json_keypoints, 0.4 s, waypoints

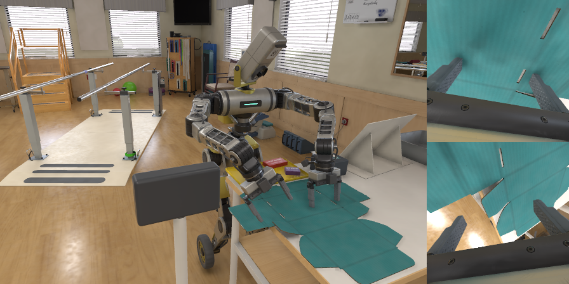R 669 -192 882, 31 45 -84, -3 88 47, 110. L 611 68 817, 21 1 -98, -4 100 0, 110. Base. Camera 1340 -657 1399, -88 33 -35, 35 94 1
{"right": {"points": [631.9, -246.7, 982.2, 670.9, -249.7, 851.4, 666.7, -134.8, 912.2]}, "left": {"points": [586.5, 66.7, 934.2, 608.5, 132.6, 816.8, 613.8, 2.8, 816.8]}, "base": [0.0, 0.0, 0.000]}

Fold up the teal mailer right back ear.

{"right": {"points": [645.4, -223.3, 968.1, 684.1, -226.4, 837.3, 680.2, -111.5, 898.0]}, "left": {"points": [586.4, 65.7, 927.1, 608.1, 131.7, 809.7, 613.2, 1.9, 809.6]}, "base": [0.0, 0.1, 0.000]}
